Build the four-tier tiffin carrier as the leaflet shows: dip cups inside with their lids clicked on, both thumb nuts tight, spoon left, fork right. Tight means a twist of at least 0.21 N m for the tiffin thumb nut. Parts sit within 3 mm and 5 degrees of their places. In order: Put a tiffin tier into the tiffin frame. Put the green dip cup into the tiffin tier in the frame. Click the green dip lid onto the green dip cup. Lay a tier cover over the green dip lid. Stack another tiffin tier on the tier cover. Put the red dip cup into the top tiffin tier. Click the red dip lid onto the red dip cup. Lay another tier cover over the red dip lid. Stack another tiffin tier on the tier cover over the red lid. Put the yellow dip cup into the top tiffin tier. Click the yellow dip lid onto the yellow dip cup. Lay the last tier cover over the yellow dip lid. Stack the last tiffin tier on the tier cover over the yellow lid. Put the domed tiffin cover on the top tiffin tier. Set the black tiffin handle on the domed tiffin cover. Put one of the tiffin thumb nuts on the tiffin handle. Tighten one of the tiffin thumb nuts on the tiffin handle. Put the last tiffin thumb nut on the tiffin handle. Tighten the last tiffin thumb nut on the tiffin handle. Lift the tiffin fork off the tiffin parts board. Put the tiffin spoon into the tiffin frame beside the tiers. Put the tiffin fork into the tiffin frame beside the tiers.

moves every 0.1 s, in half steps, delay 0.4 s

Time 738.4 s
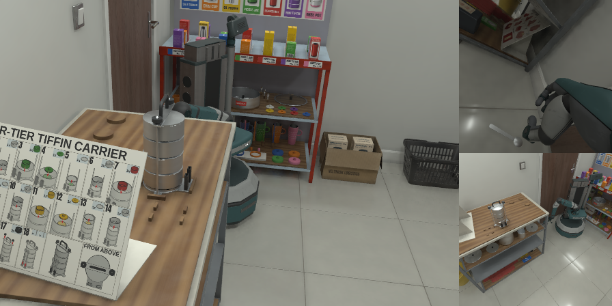C527 R417865774495600495432493427014t517526607i518568608m506543574e447728812

R497514503
hold
hold
hold
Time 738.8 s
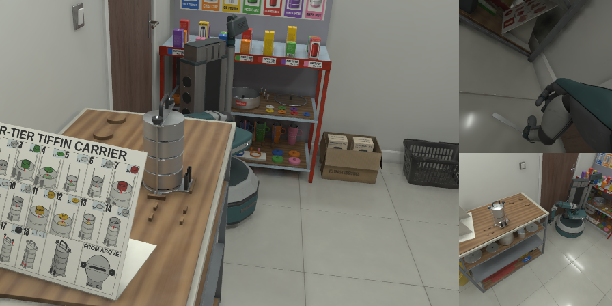C527 R413882776495600495430493429014t517526607i518568608m506543574e442744811

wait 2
R500522498
R499544496502496500500
R499560496503494503500
R497560493503494503500
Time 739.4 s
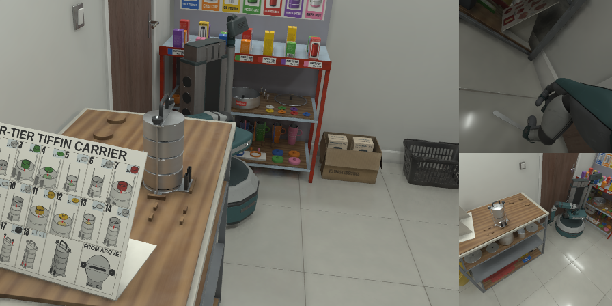C527 R413884777495600495429493430014t517526607i518568608m506543574e441746811

R499558496503494503500
R499550496502496502500
R498530498
R500510498500498502500
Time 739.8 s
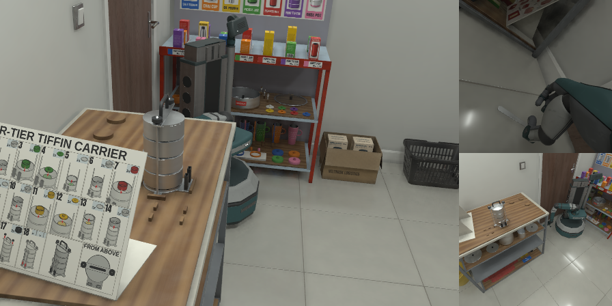C527 R413895776494600497432494427014t517526607i518568608m506543574e441757810

hold
R500500500500500500500
hold
hold
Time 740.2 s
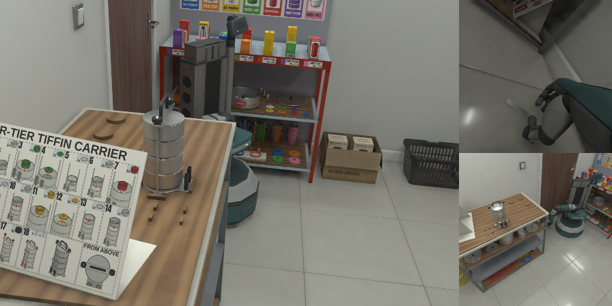C527 R412902775493600498433493426014t517526607i518568608m506543574e441764809

hold
R503510503
R505518505
R505520503
R502514500
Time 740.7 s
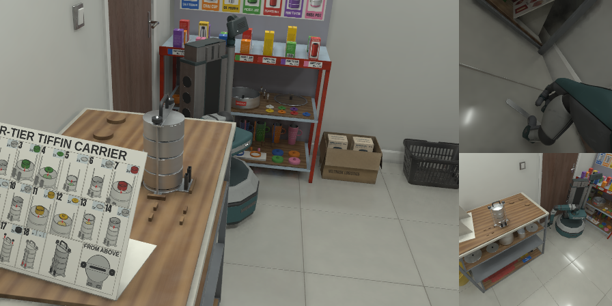C527 R412902775493600498433493426014t517526607i518568608m506543574e441764809

R500508500
hold
hold
hold
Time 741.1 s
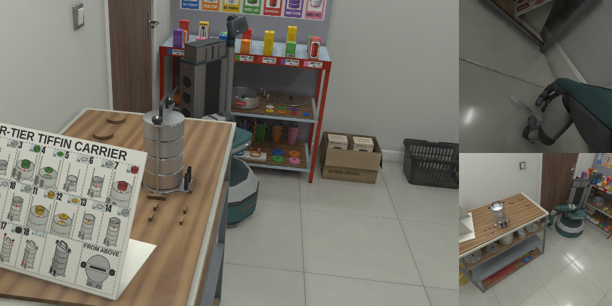C527 R413905776493600498433493426014t517526607i518568608m506543574e441766810

hold
hold
hold
R498502498
R497506497
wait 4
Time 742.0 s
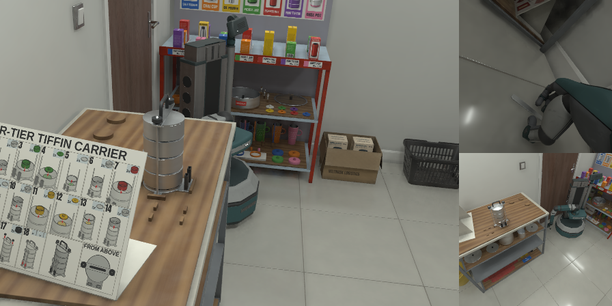C527 R413906776493600498433493426014t517526607i518568608m506543574e442768810

hold
hold
hold
hold
R498506500
hold
hold
Rt500500501
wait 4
Rt500505500i500495500
hold
Ri500495500
Ri500495500
Ri500495500
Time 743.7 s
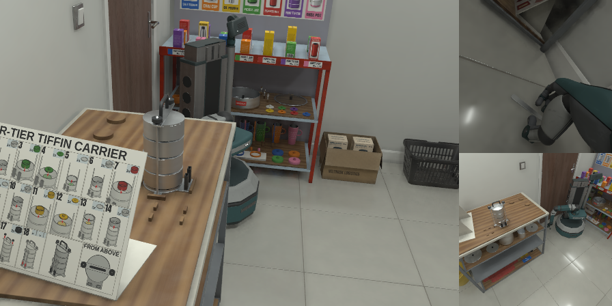C527 R413906776493600498433494426014t518526606i518568608m506543574e442768810

R500504498t500498501i501495500
Ri501495500
Ri501495500
Ri500495500
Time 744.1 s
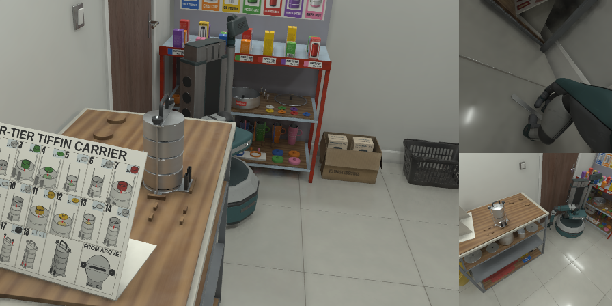C527 R413906776493600498433494426008t517530606i518562608m506543574e442768810

Ri500495500
Ri500495500
Rt501501500i500499499
Rt501504499i501497498m500500497
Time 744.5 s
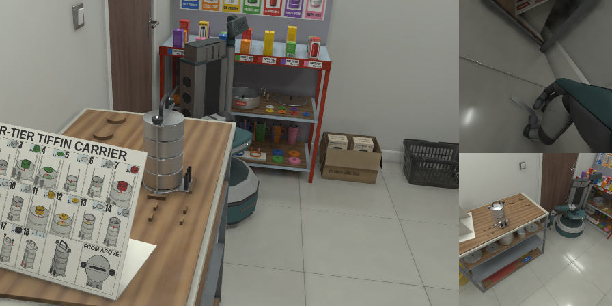C527 R412906775492600498433493426006t517529606i519557608m506543574e442768810

hold
Rm500500497
Rt501502500i500497499m500500497
Rm500500497
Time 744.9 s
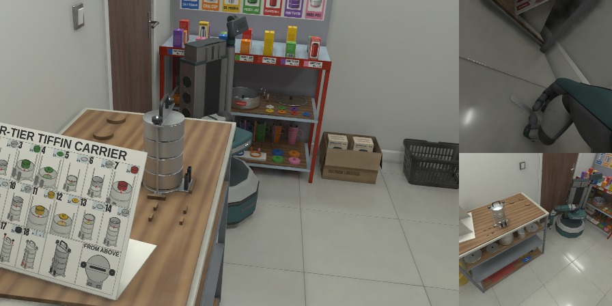C527 R413906775493600498433493426004t517529605i519553607m506543574e442768810

Rm500500497
Rm500500497
R498500500
R498496500m500500497
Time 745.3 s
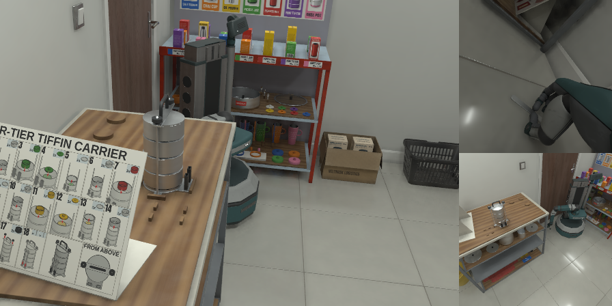C527 R413906775493600498433493426001t517532605i519553607m506543570e442768810

R498488500
R500482502
R500478502
R500476500
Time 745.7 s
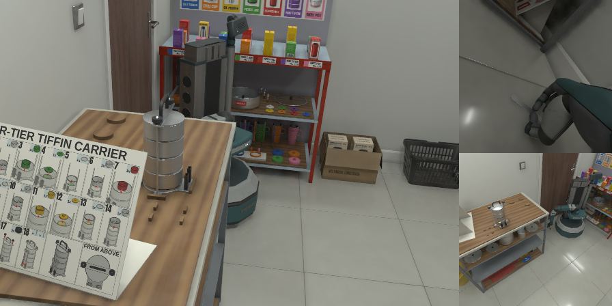C527 R413906775493600498433493426001t517532606i519553608m506543566e442768810

R500480500
R500490500
hold
R500500500
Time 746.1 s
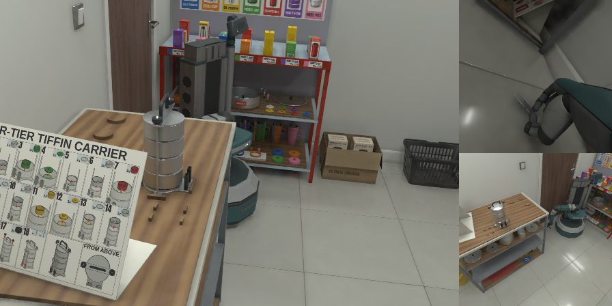C527 R413902776492600498433493426001t518532606i519553608m506543565e441765810

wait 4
R500508500
R500518500
R500522500
R500520500t499502498m500501500
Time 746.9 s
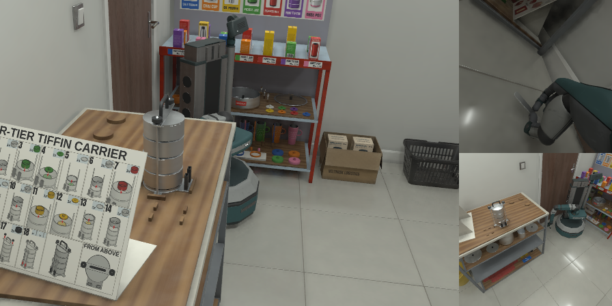C527 R413900775493600498433493426001t518532606i519553608m506543565e441762809

R500518500
R500512500t499501499
R500508500i500499500
R500502500t501499500i500501500m500499500
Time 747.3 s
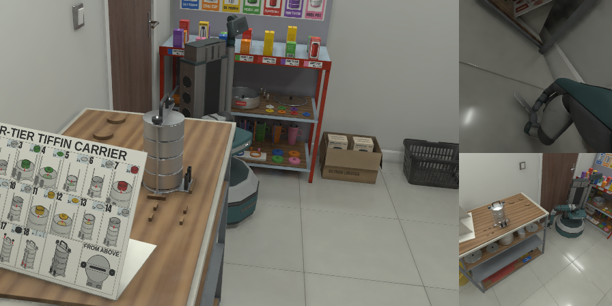C527 R413904775493600498433493426001t518532606i519553608m506543565e441765810

R500500500t501496502i500503500
Rt500494502i499506500
Rt499492501i498513500m500500504
Rt499491501m500500506
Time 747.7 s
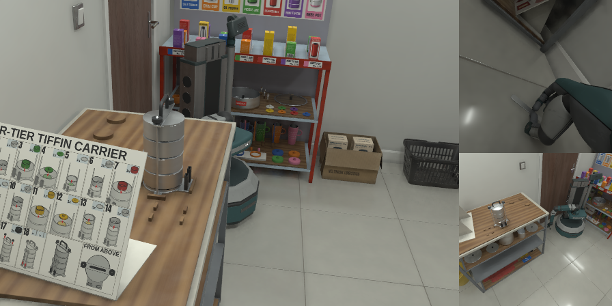C527 R413906775493600498433493426002t517532606i519553608m506544565e442768810

Rt499492501m500500506
Rt500494500m500500506
R497500505t500495500
R492498509500502500500
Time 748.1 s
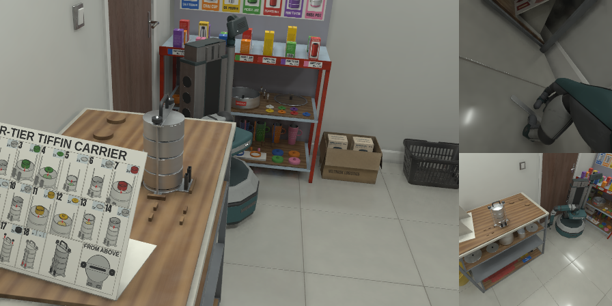C527 R413906775493600498433493426011t517527606i518562608m506543566e442768810

R490494510500504500500t499498500
R490494508t500503500
R492496507t500507500
Rt501507500
